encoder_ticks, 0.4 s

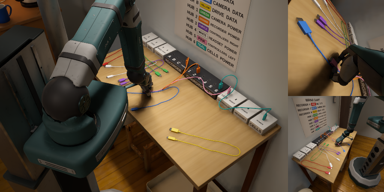R joints -87 62 111 -34 -25, 85 517 -4, 26 9 -96, -30 95 1, 6, tips 16 31 105, 18 61 106, 6 43 68. Torso joints 699. Base. Camera 442 -404 897, -29 67 -68, 94 35 -5
1054,2755,3314,1666,1760,6,16,31,105,18,61,106,6,43,68,699,0,0,2048

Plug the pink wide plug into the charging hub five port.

1067,2754,3302,1708,1945,0,18,36,104,19,55,106,6,43,64,698,0,0,2048
